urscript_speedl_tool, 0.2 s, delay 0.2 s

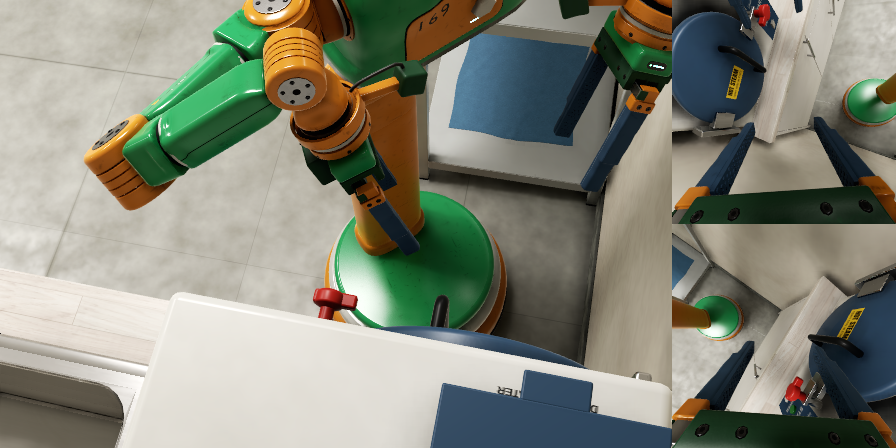R -24 822 393, 33 93 -15, 24 -24 -94, 80. L 165 802 441, -36 84 -41, -15 38 91, 80. Camera 1992, -9 90 42, 99 10 0

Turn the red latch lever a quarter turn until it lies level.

speedl(in_tool([0.000, 0.000, 0.000, 0.00, 0.00, 0.00]), a=5) # right
rq_move(2) # right
speedl(in_tool([-0.002, -0.001, 0.000, 0.00, 0.00, 0.00]), a=5) # left
rq_move(0) # left
